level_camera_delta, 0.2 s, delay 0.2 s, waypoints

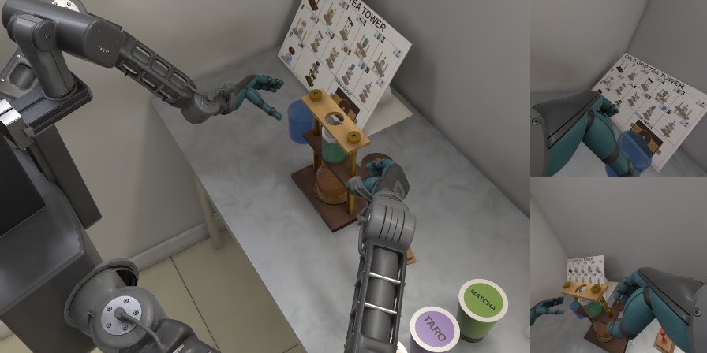R 113 922 719, -48 63 61, 79 0 62, 40, tips 15 19 124, 23 74 125, 6 74 125, -10 40 66. L -54 1065 1099, 85 53 -2, -3 0 -100, 96, tips 15 12 123, 21 -104 125, 4 -106 125, -12 -107 122. Base. Camera 2010, -6 78 62, 100 8 0

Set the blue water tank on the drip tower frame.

R501517483507500505499t500500500i500500500m500500500r500500500 L500499500500500500500t500500500i499498499m501501501 B500500500
